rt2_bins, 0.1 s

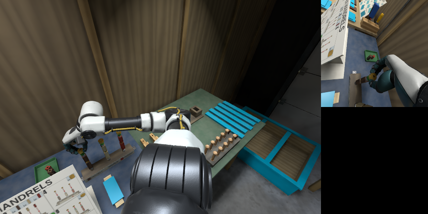R 425 -375 1007, 0 0 -100, 95 30 0, 16, tips 14 30 124, 24 61 125, 6 62 125, -10 43 56, -22 42 51. Base. Head -79 40. Camera 8 -89 1559, 15 -75 -64, -98 -20 0

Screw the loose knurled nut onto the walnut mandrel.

0 128 128 128 126 128 96 251 128 128 128 128 128 128 128 128 128 128 128 128 128 128 128 128 128 128 128 128
